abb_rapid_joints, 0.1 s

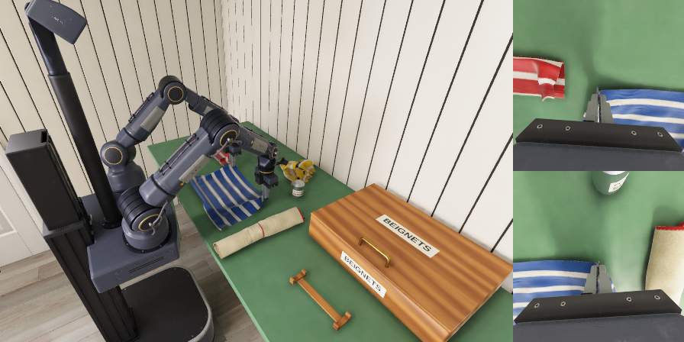R joints -8 51 -1 80 -24 54 22, 555 -140 49, 0 1 -100, 0 -100 -1, 3. L joints -24 54 -31 81 6 51 0, 555 167 48, 0 0 -100, 0 -100 0, 3. Torso joints 492. Base. Camera 22 -934 794, 44 71 -55, 85 -53 -1
T_ROB_R: MoveAbsJ [-8.2,50.9,-0.7,80.2,-23.7,54.0,22.4], vmax, fine, tool0;
T_ROB_R: g_MoveTo 2.6;
T_ROB_L: MoveAbsJ [-23.9,53.9,-31.4,80.9,5.9,51.3,0.3], vmax, fine, tool0;
T_ROB_L: g_MoveTo 2.7;
Set_torso [491.9];
Set_base [0.0,0.0,0.0];

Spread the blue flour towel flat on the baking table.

T_ROB_R: MoveAbsJ [-7.5,54.0,-0.8,76.8,-23.7,54.0,21.6], vmax, fine, tool0;
T_ROB_R: g_MoveTo 3.3;
T_ROB_L: MoveAbsJ [-22.2,56.8,-30.6,77.4,6.3,51.4,0.1], vmax, fine, tool0;
T_ROB_L: g_MoveTo 3.3;
Set_base [0.1,0.2,0.0];
